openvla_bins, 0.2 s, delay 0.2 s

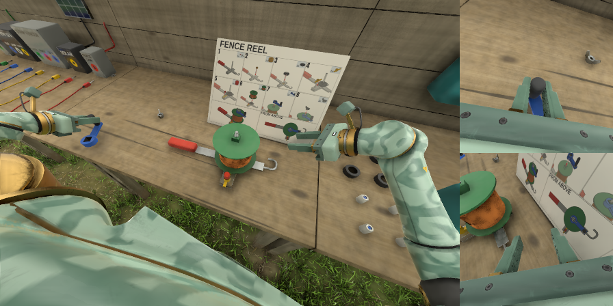R 210 -37 483, -63 -7 77, 64 -62 46, 48. L -516 -128 577, 30 -28 91, 94 27 -22, 20. Base. Camera 453, 0 -60 -80

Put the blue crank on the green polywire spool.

128 128 128 128 128 128 111 163 122 116 128 145 152 2 128 128 128
